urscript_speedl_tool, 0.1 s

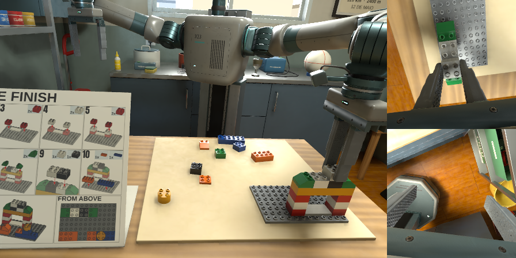R -402 129 991, 0 100 0, -90 0 44, 128. L 320 271 446, 0 100 0, -6 0 100, 31. Base. Camera 399, 2 39 92, 100 -5 0

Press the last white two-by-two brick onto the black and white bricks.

speedl(in_tool([0.001, -0.004, -0.001, 0.00, 0.00, 0.00]), a=5) # right
rq_move(0) # right
speedl(in_tool([-0.004, 0.001, -0.003, 0.00, 0.00, 0.00]), a=5) # left
rq_move(219) # left
set_base([0.000, 0.000, 0.00])
